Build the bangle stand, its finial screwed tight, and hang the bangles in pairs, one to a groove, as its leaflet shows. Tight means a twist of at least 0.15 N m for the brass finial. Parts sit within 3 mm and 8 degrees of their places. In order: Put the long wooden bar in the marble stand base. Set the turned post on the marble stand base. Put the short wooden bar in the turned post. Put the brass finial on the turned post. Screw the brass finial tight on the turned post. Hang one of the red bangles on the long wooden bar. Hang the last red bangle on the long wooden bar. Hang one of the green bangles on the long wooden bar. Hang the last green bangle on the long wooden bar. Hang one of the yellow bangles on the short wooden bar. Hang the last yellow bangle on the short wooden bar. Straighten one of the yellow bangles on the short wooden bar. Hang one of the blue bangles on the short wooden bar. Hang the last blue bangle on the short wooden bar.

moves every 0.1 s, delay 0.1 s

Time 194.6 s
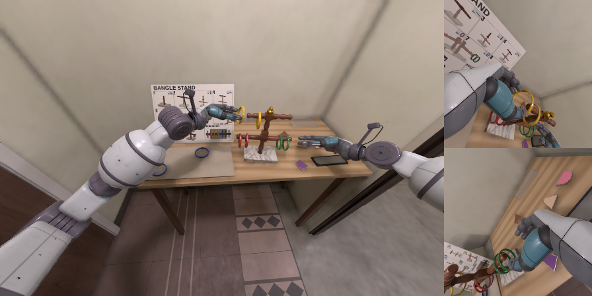C545 R589609376407521531537552577067t521514654i534602655m509602654e663562231 L510578384597521512517475405046t520476653i533412654m509408655e380611287

hold
L506503499500503496500
L513507499501506492500
L518510500501509489500
L520509501500510487500
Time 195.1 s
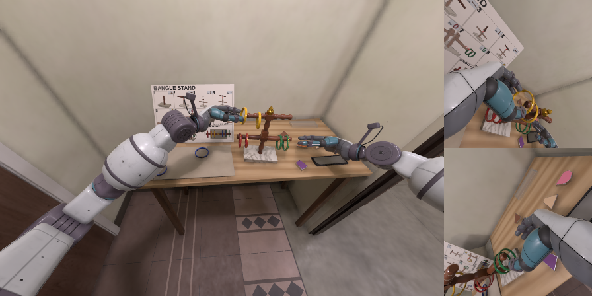C545 R589609376407521531537552577067t521514654i534602655m509602654e663562231 L514580383599513506510474404046t520476653i533412654m509408655e381613287

L517508502500508488500
L513508502500506491500t501491498i500506499m500507498
L507509501t500494499i500506499m500506499e499498502
L502507500t499505502i501499501m500500502
Lt499505502m500497502
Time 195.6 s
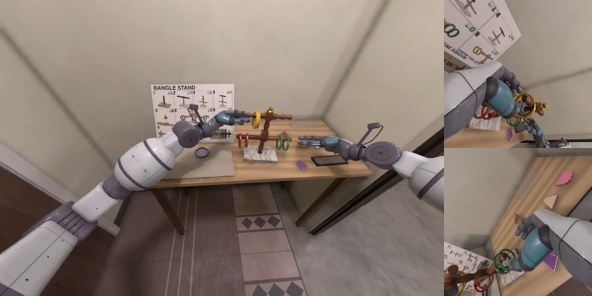C545 R589609376407521531537552577067t521514654i534602655m509602654e663562231 L521584383600498495494474404019t522460651i533421653m509420652e383613288

Lt499506502
Li500499500
hold
hold
hold
